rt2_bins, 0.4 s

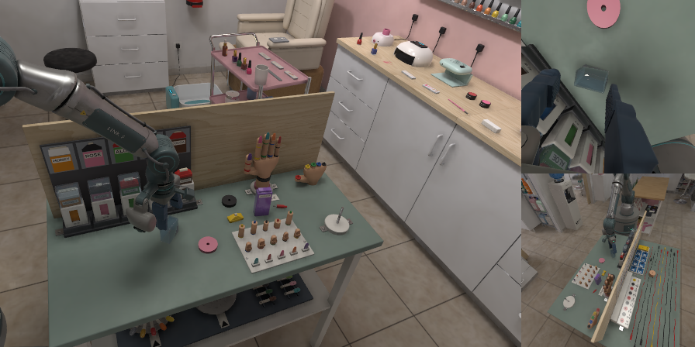R 502 -340 88, 0 4 -100, -99 -13 0, 71. Base. Camera -51 -821 878, 73 28 -63, 44 -89 12

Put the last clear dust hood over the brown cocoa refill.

0 130 128 101 128 128 130 53 128 128 128
